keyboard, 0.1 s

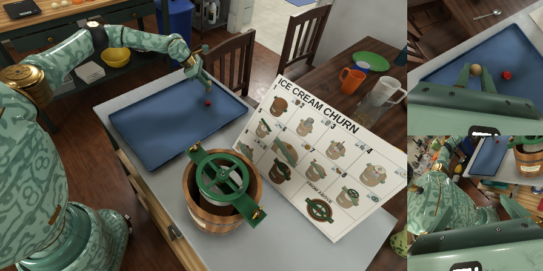R -250 339 28, -6 55 83, 91 37 -18, 110. L 44 641 798, 63 77 -7, -11 0 -99, 25. Base. Camera 686, 3 78 62, 100 -4 0

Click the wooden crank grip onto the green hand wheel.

L> d1 r17 s2 x25
